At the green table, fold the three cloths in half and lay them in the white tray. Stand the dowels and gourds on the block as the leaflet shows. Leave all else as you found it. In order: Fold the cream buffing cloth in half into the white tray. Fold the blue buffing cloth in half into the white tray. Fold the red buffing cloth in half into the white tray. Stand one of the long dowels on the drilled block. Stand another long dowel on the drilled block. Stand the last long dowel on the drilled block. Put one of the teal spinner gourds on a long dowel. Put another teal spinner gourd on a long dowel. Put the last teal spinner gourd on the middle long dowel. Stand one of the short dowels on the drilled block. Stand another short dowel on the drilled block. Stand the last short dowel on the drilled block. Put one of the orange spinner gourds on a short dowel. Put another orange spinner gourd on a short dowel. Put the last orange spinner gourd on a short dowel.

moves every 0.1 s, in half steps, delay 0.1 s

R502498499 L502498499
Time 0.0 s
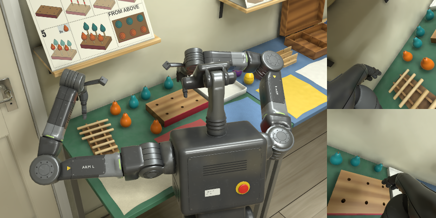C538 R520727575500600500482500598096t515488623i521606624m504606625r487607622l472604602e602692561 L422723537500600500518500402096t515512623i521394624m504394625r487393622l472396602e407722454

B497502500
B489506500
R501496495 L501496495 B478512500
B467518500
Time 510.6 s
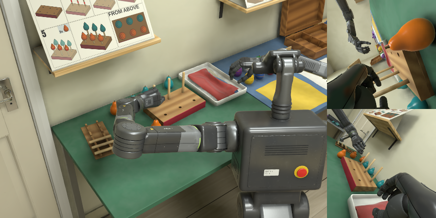C538 R583737606451587505414450508027t515526625i521567626m504568625r488568622l473569609e695716567 L486741578494534594400502493013t517473606i518433608m507456574r490460566l479461559e473696461

L471482482484496500500
L472482484481496499500
L471482486481496499500
L471484489484496500500
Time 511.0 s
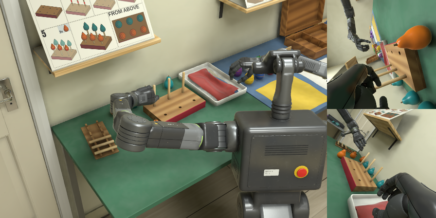C538 R583737606451587505414450508027t515526625i521567626m504568625r488568622l473569609e695716567 L479738574492545589400502490013t517473606i518433608m507456574r490460566l479461559e477689460

L472488491484496500500
L471490494484496500500
L470490496483496498500
L476492498486496499500
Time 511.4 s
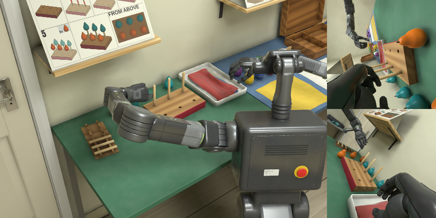C538 R583737606451587505414450508027t515526625i521567626m504568625r488568622l473569609e695716567 L473736572490555583401500488013t517473606i518433608m507456574r490460566l479461559e479682463

L484494500491496501500
hold
L499496498
L501498497500500500500
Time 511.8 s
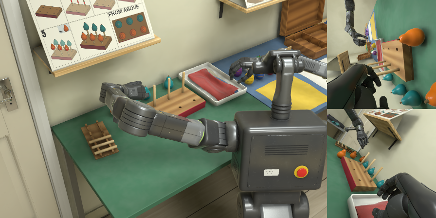C538 R583737606451587505414450508027t515526625i521567626m504568625r488568622l473569609e695716567 L469736572488560579401500486013t517473606i518433608m507456574r490460566l479461559e479679467

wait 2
L503496498t500501501i500499502m500500501
Lt501506509i499491511m499499512r500501505l500500501
Lt500519517i500476517m498489533r499498527l501502514
Lt499531516i501468514m497461547r497473550l499490538
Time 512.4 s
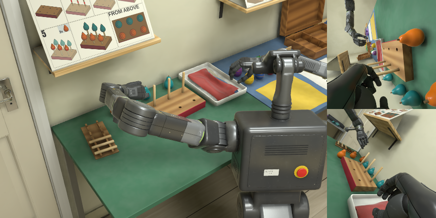C538 R583737606451587505414450508027t515526625i521567626m504568625r488568622l473569609e695716567 L469736572489560579401500486016t518474608i517431612m506457577r490461567l479461560e480679467

Lt500530509i504474506m498441538r496445550l493458547
Lt499522501i504488500m499448519r497436529l491438530
Lt498510498i503494498m500475502r500463508l494448507
Lm501490499r501483498l498471494
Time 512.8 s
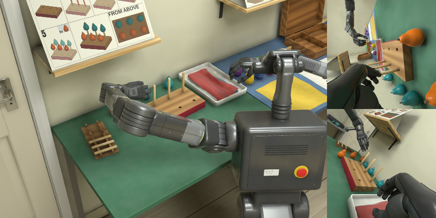C538 R583737606451587505414450508027t515526625i521567626m504568625r488568622l473569609e695716567 L469736572489560579401500486092t517508624i520398625m503404626r487413624l473426609e480679467

Lr501492498l501489495
hold
Lm500499500l501498499
Lr500499500
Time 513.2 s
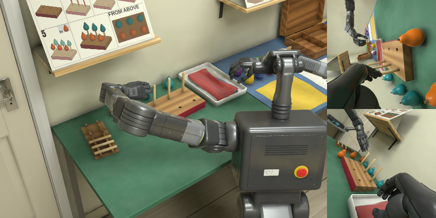C538 R583737606451587505414450508027t515526625i521567626m504568625r488568622l473569609e695716567 L469736572489560579401500486096t515512623i521399626m504394625r488394622l472399604e480679467

hold
hold
hold
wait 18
Le493514495
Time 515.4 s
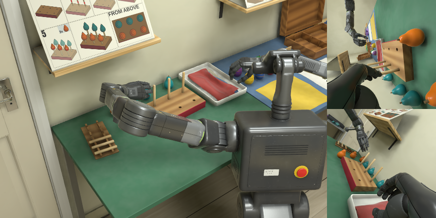C538 R583737606451587505414450508027t515526625i521567626m504568625r488568622l473569609e695716567 L469736572489560579401500486096t515512623i521398625m504394625r488393622l472396602e480679467

Le485534486
Le479548480
Le479554480
Le479554484
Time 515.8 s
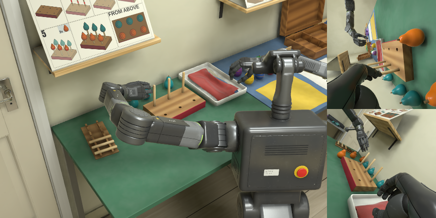C538 R583737606451587505414450508027t515526625i521567626m504568625r488568622l473569609e695716567 L469736572489560579401500486096t515512623i521398625m504394625r488393622l472396602e477685464

Le480556486
Le481556488
Le483556491
Le485556495
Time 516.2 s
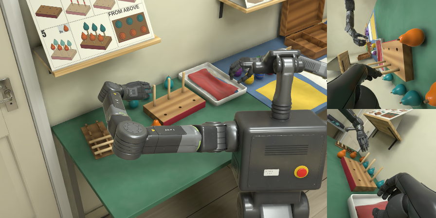C538 R583737606450587505414450508027t515526625i521567626m504568625r488568622l473569609e695716567 L469736572489560579401500486096t515512623i521398625m504394625r488393622l472396602e473696460

Le486554499
Le487554501
Le489542502
hold
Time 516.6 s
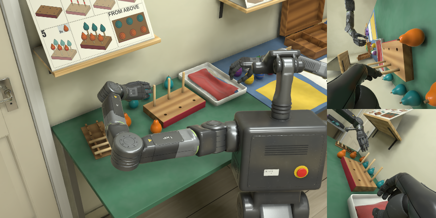C538 R583737606451587505414450508027t515526625i521567626m504568625r488568622l473569609e695716567 L469736572489560579401500486096t515512623i521398625m504394625r488393622l472396602e471707459

hold
hold
L502498499
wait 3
L497498506497500499500t500491501i500501500m500504500r500504500l500502501
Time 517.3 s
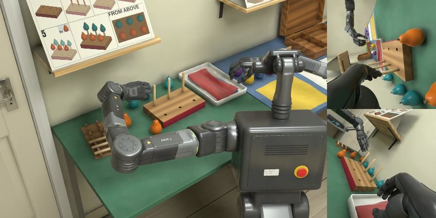C538 R583737606451587505414450508027t515526625i521567626m504568625r488568622l473569609e695716567 L469736572489560579401500486096t515512623i521398625m504394625r488393622l472396602e470710459

L491498517t500485502i500507500m500510500r500509500l500506503
L484500528495500499500t500484501i500509500m500513500r500512500l500508504
L479502535492498498500t500493500m500513500r500511500
L479504540492498498500t500495500i500507499m500505500r500511500l500505502
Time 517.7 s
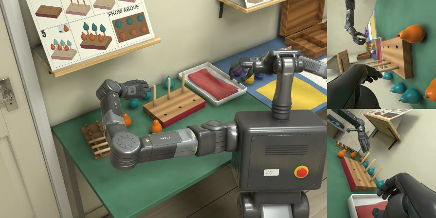C538 R583737606451587505414450508027t515526625i521567626m504568625r488568622l473569609e695716567 L467736576489562578401501486080t515499624i521406626m504403625r488401622l472401605e468710464

L482502540492498498500i500503499m500505500r500505500l500507503
L485502541489498497500i500504500m500504500r500504500
L487504542489498497500t500495500i500499500m500502500
L490506543488498495500t500492500i500502500m500502500
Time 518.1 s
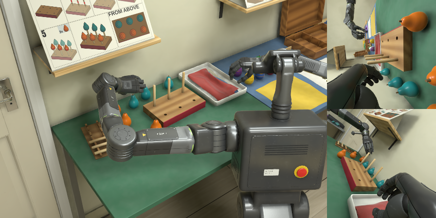C538 R583737606451587505414450508027t515526625i521567626m504568625r488568622l473569609e695716567 L463738584490568573401502484068t515494624i521411625m504411625r488411622l472408608e464712475

L496508541486498496500t499500500i500501500
L506508538483496498500t500503500
L516508532484496500500
L526506529484494500500
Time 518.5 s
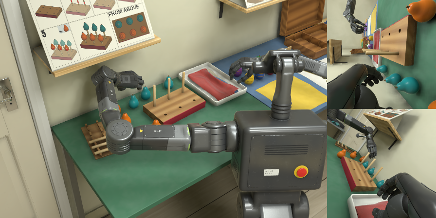C538 R583737606451587505414450508027t515526625i521567626m504568625r488568622l473569609e695716567 L462740593491575566402503483064t515492624i521413625m504413625r488412622l472410609e462717488

L532504528484494500500
L529502522487496501500
L520502514492498502500
L510498506
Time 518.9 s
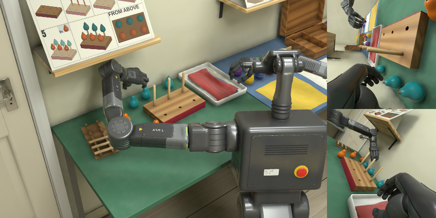C538 R583737606451587505414450508027t515526625i521567626m504568625r488568622l473569609e695716567 L467742599489582556402501479066t515493624i521413625m504413625r488412622l472410609e462722497

L507496500498500501500
L503496498
hold
hold
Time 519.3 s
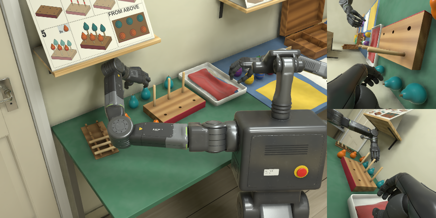C538 R583737606451587505414450508027t515526625i521567626m504568625r488568622l473569609e695716567 L468743599488583554402500479066t515494624i521413625m504413625r488412622l472410609e462723499

L512498505497500499500
L521498513496498500500
L534500522491498501500
L538504526487496501500
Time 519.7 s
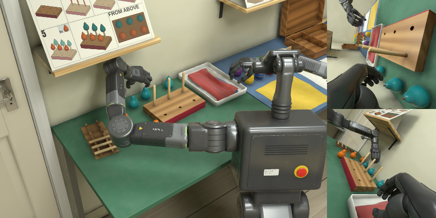C538 R583737606451587505414450508027t515526625i521567626m504568625r488568622l473569609e695716567 L471743601488584552402499478066t515494624i521413625m504413625r488412622l472410609e462724501

L540508530484496500500
L536514530484494500500
L529518527482494501500
L522522522482494501500
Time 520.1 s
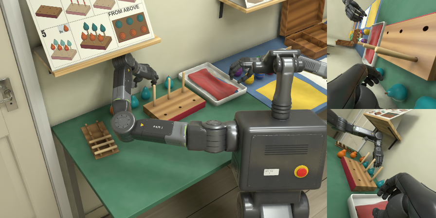C538 R583737606451587505414450508027t515526625i521567626m504568625r488568622l473569609e695716567 L478746607486590542403497475066t515494624i521413625m504413625r488412622l472410609e464727512

L509528516480496502500
L502534511481496504500
L497530506486498504500
L497522502492498502500
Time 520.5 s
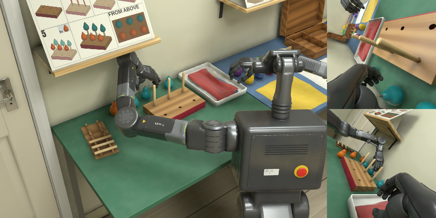C538 R583737606451587505414450508027t515526625i521567626m504568625r488568622l473569609e695716567 L479753610484594529404492473066t515494624i521413625m504413625r488412622l472410609e467730521

L499510498496500500500
hold
L502498499
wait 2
L502500499
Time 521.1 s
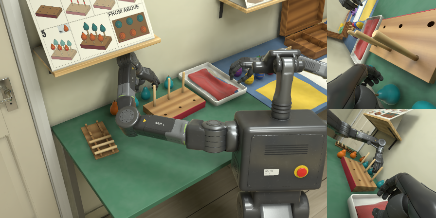C538 R583737606451587505414450508027t515526625i521567626m504568625r488568622l473569609e695716567 L479755611484595526404491473066t515494624i521413625m504413625r488412622l472410609e468730523

L503504498
L503510498
L501514497
L501516497501500502500
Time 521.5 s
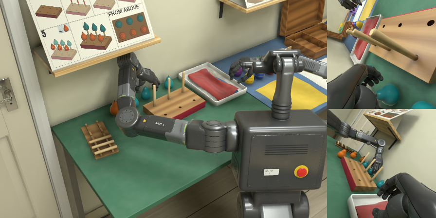C538 R583737606451587505414450508027t515526625i521567626m504568625r488568622l473569609e695716567 L479757611484595526404491473066t515494624i521413625m504413625r488412622l472410609e468731522

L501516497
L501516497
L501514497
L502512499
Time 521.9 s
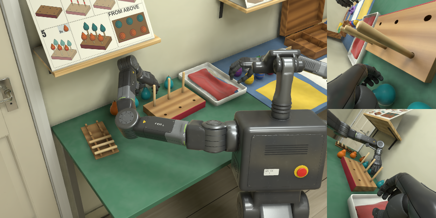C538 R583737606451587505414450508027t515526625i521567626m504568625r488568622l473569609e695716567 L479761611483595526404490473066t515494624i521413625m504413625r488412622l472410609e467732521

L502508499
hold
hold
hold
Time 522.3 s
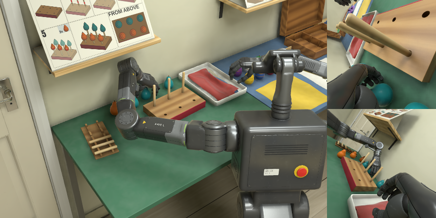C538 R583737606451587505414450508027t515526625i521567626m504568625r488568622l473569609e695716567 L479763611483595526404490473066t515494624i521413625m504413625r488412622l472410609e467732521

Lt500495500i500505500m500505500r500505500l500504500
hold
Lt500495500i500505500m500505500r500505500l500504500
Lt500496500i500505500m500505500r500505500l500504500
Lt500496500i500505500m500505500r500505500l500505500
